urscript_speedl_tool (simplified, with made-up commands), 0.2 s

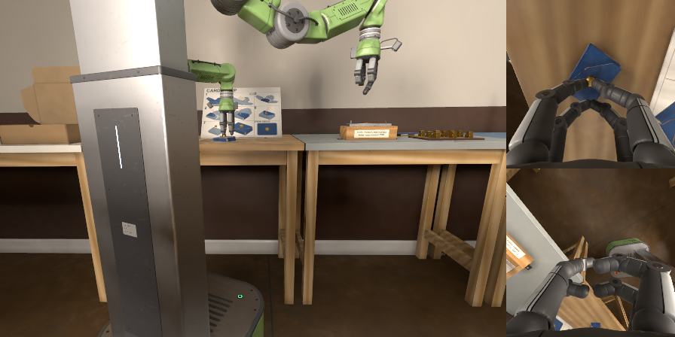R 371 -81 831, 0 100 0, -52 0 -85, 0, tips 1 0 147, 18 11 109, -18 11 109, -18 -11 108. L -118 70 1124, 0 100 0, 8 0 100, 3, tips 19 8 144, 18 -11 145, -18 -4 146, -18 5 145. Base. Camera 909, 0 21 98, 100 1 0

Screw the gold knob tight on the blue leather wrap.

right: speedl(in_tool([0.000, 0.000, 0.000, 0.00, 0.00, 0.00]), a=5)
right: rq_move(255)
right: set_thumb([0.000, 0.000, 0.000])
right: set_index([0.000, 0.000, 0.000])
right: set_middle([0.000, 0.000, 0.000])
right: set_ring([0.000, 0.000, 0.000])
left: speedl(in_tool([-0.001, -0.016, 0.000, -0.01, 0.03, 0.86]), a=5)
left: rq_move(255)
left: set_thumb([0.000, 0.000, 0.000])
left: set_index([0.000, 0.000, 0.000])
left: set_middle([0.000, 0.000, 0.000])
left: set_ring([0.000, 0.000, 0.000])
set_base([0.000, 0.000, 0.00])
